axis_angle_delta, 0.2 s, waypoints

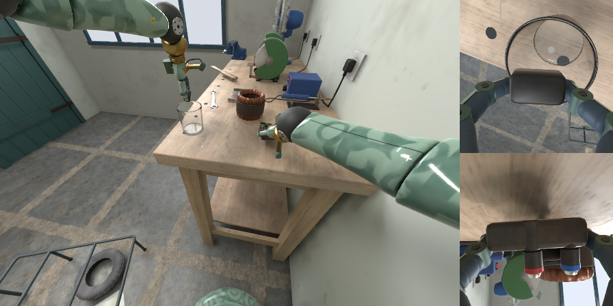R 510 34 41, 71 24 -66, -32 95 0, 50, tips 0 -30 96, 0 31 97. L 509 300 129, 23 7 -97, -91 -35 -24, 27, tips 0 20 95, 0 -18 95. Camera 110 28 313, 70 24 -67, 32 -95 0

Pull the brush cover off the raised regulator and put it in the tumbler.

right position: -0.6 -0.2 -1.7; rotation: -0.64 0.76 0.11 0.2; gripper: 3.5; thumb: 0.0 4.3 -2.4; index: 0.0 -5.3 -4.5
left position: 0.1 0.2 -1.0; rotation: 0.95 -0.20 -0.24 0.4; gripper: 1.2; thumb: 0.0 -3.8 -3.0; index: 0.0 4.3 -4.6
